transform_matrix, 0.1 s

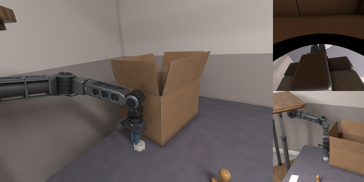R 458 -584 782, 7 6 -100, -70 -70 -9, 8. Camera -64 -559 1219, 94 -9 -33, -12 -99 -8
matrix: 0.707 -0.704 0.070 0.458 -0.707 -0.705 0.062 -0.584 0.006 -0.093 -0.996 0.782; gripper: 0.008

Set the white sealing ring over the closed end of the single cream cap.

matrix: 0.708 -0.703 0.070 0.459 -0.707 -0.705 0.062 -0.585 0.006 -0.094 -0.996 0.782; gripper: 0.023
